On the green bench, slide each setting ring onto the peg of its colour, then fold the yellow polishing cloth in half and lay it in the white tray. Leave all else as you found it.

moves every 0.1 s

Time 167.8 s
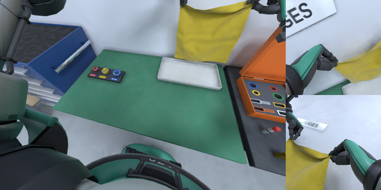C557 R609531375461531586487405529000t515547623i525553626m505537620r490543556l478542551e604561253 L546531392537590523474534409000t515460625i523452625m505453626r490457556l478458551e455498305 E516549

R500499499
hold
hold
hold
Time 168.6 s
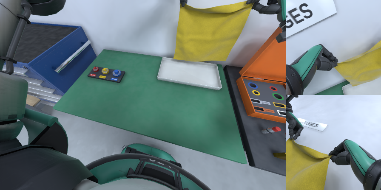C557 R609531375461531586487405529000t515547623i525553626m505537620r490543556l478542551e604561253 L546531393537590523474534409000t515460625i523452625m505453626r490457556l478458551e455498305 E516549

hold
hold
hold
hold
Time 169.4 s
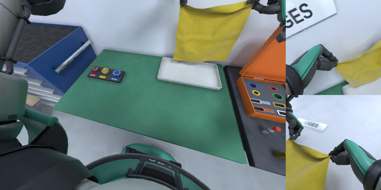C557 R609531375461532586487405529000t515547623i525553626m505537620r490543556l478542551e604561253 L546531393537590523475534409000t515460625i523452625m505453626r490457556l478458551e455498305 E516549

hold
hold
hold
hold
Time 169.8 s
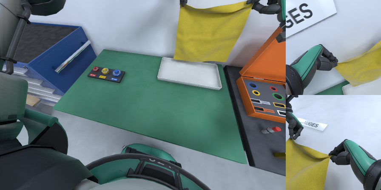C557 R609531375461532586487405529000t515547623i525553626m505537620r490543556l478542551e604561253 L546531393537590523475534409000t515460625i523452625m505453626r490457556l478458551e455498305 E516549

hold
hold
hold
hold
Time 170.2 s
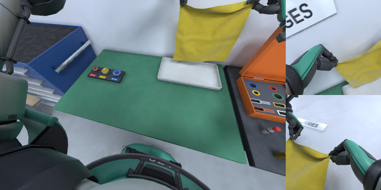C557 R609531375461532586487405529000t515547623i525553626m505537620r490543556l478542551e604561253 L546531393537590523475534409000t515460625i523452625m505453626r490457556l478458551e455498305 E516549

R498503501 L498504501
R497508502499500500500 L497508502e499500500
R497512503498501500500 L496512503499500500500e501502502
R496514503 L496514503498500500500
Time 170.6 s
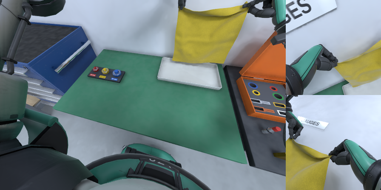C557 R608535376461533586487406530000t515547623i525553626m505537620r490543556l478542551e603562253 L544534393537590522474533409000t515460625i523452625m505453626r490457556l478458551e455498305 E516549

R495517503499501499500 L495518504
R494520501499501499500 L494520502499500501500
R494522495499501499500e500512489 L493522496499500501500
R494522489499501500500 L493522490498500500500
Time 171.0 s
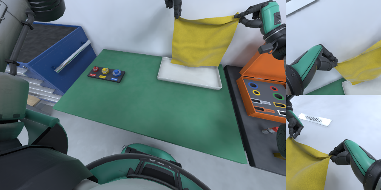C557 R606544375463535586486406532000t515547623i525553626m505537620r490543556l478542551e602566251 L542544393536591521474531408000t515460625i523452625m505453626r490457556l478458551e453501306 E516549

R494520484498501500500 L493521485
R494519481498501499500 L494520481498500501500
R495518480499501499500 L494518480e486501501
R494518480499501500500 L494519480498500501500e486501500
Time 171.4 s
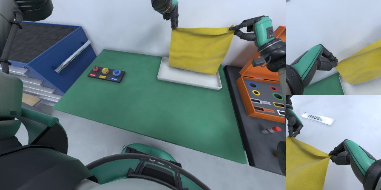C557 R603553367465537586486407534000t515547623i525553626m505537620r490543556l478542551e603573242 L539552385536592519474529408000t515460625i523452625m505453626r490457556l478458551e447500306 E516549

R494518481498501499500 L494519480e487501500
R494518480498501499500 L494518480498500500500e490500500
R494517479498501499500 L494517479498500500500
R494517479 L494517478498500501500
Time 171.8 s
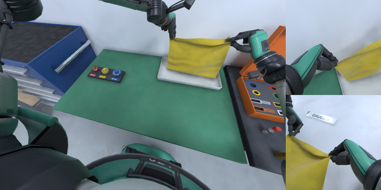C557 R601560359467540586486408537000t515547623i525553626m505537620r490543556l478542551e604579231 L537560377536592517474527407000t515460625i523452625m505453626r490457556l478458551e442500306 E516549

R494515479499501500500 L494516479498500501500
R494517479498501500500 L494517479498500501500
R494517479498501499500 L494517479498500501500
R494516479e499505476 L494517479498500501500e492502499
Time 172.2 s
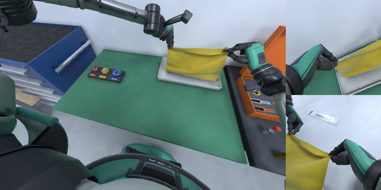C557 R598568349469542585486409540000t515547623i525553626m505537620r490543556l478542551e603583220 L534568367535593514474524406000t515460625i523452625m505453626r490457556l478458551e437502306 E516549

R494514481499500500500e499504478 L494515480498500501500e493501499
R495513483498500499500e497504481 L495513482498500501500e493502500
R496511485498501499500e497504484 L496512485498500500500e494503500
R496509488e497502486 L496510488
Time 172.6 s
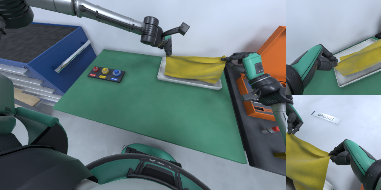C557 R596574341471544585485410542000t515547623i525553626m505537620r490543556l478542551e602585211 L532574360534593512474521406000t515460625i523452625m505453626r490457556l478458551e434503305 E516549

R497508490499501500500 L497508491499500501500
R498505493 L498505493
R499504496 L499503495499500500500
L499500498499500500500
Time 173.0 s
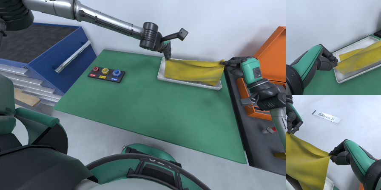C557 R595576339471545585486411543000t515547623i525553626m505537620r490543556l478542551e601586208 L532576357534593511474520406000t515460625i523452625m505453626r490457556l478458551e433504306 E516549

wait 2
L500500500
hold
R500499500 L500499501
R501496503 L501496503
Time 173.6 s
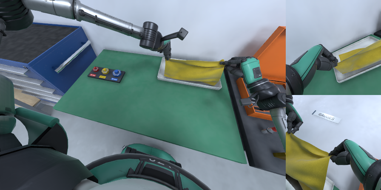C557 R595576339471545584486411543000t515547623i525553626m505537620r490543556l478542551e601586208 L531576357534594511474520405000t515460625i523452625m505453626r490457556l478458551e433504306 E516549

R503493507 L503492507501500500500
R505490511501500500500 L505487511502500499500
R506488514 L506484514502500499500
R506485518501500500500 L507481517502500500500
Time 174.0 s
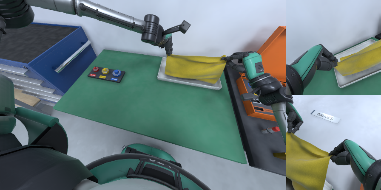C557 R597572344471544585486410542000t515547623i525553626m505537620r490543556l478542551e603584213 L533571362534593512474522406000t515460625i523452625m505453626r490457556l478458551e435503305 E516549

R507483521501500501500 L507479520502500500500
R509481522502500501500 L508476522502500499500e511491498
R509480523 L509474523503500499500e513491498
R510480524501500500500 L509473524e514494499
